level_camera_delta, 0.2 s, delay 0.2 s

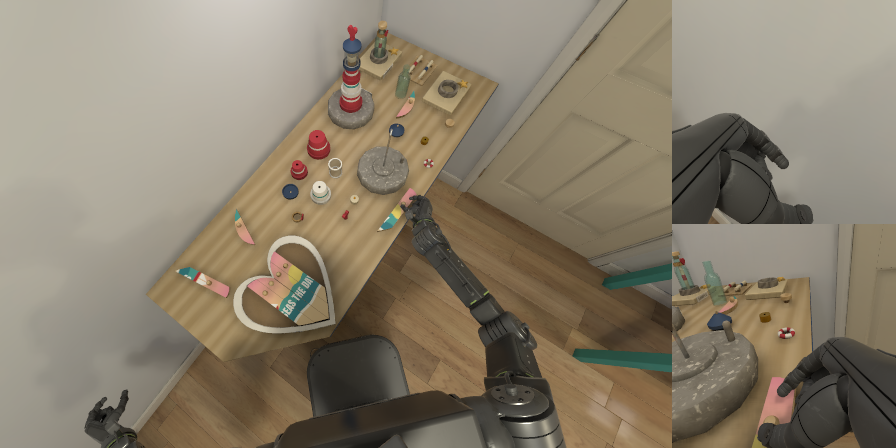R 210 921 413, -50 68 54, 74 0 68, 17, tips 12 19 104, 13 59 105, 5 37 63, -8 34 55, -18 33 50. L -576 831 -145, -24 64 73, 95 0 31, 24, tips 12 -14 105, 12 -64 105, 5 -37 62, -8 -34 56, -18 -33 50. Base. Camera 1792, -3 94 35, 100 3 0

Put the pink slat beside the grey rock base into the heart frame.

R495529506499500499492t500506500i500493500m500500500r500500501l500500500 L500500500500500500499t500500500i500500500m500500499r500500500l500500500 B500500500
